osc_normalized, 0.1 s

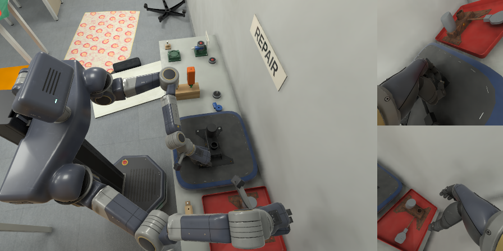R 677 -319 360, 0 1 -100, 98 21 0, 88, tips 15 -5 124, 20 98 126, 4 98 125, -13 99 122, -28 99 105. L 518 -55 69, 5 -1 -100, -97 24 -5, 1, tips 18 -34 106, 19 -56 108, 6 -44 70, -10 -41 62, -22 -40 56. Base. Camera 460 -374 1039, 0 49 -87, 100 -3 -2

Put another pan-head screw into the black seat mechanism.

[0.000, 0.000, 0.000, 0.000, 0.000, 0.000, -0.84, 0.000, 0.000, 0.000, 0.000, 0.000, 0.000, 0.000, 0.000, 0.000, 0.000, 0.000, 0.000, 0.000, 0.000, 0.000, 0.003, 0.000, -0.008, 0.000, 0.000, 0.000, 1.00, 0.000, 0.000, 0.000, 0.000, 0.000, 0.000, 0.000, 0.000, 0.000, 0.000, 0.000, 0.000, 0.000, 0.000, 0.000, 0.000, 0.000, 0.000]
